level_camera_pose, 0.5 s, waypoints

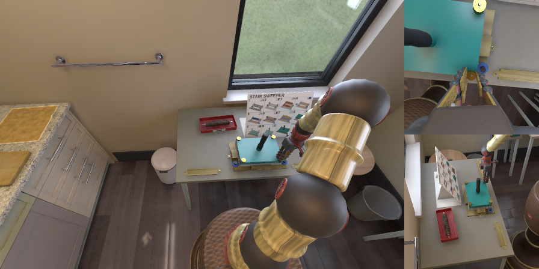R 458 855 481, 0 100 0, 98 0 20, 23. Base. Camera 951, 0 80 60, 100 0 0
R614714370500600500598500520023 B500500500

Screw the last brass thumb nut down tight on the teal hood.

R614714370500600500568500426013
